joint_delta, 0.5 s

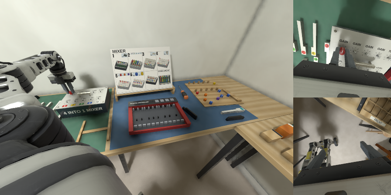R joints 34 101 -13 119 -71 103 -153, 293 -407 247, 0 0 -100, 0 -100 0, 110. L joints 88 96 -90 43 -88 89 -2, 192 765 113, 0 0 -100, 78 -63 0, 18. Torso joints 394. Base. Head 40 37. Camera 106 56 461, 61 51 -61, 64 -77 0

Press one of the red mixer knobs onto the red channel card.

R485487526501496514511500 L475485445474564452485482 B500500500
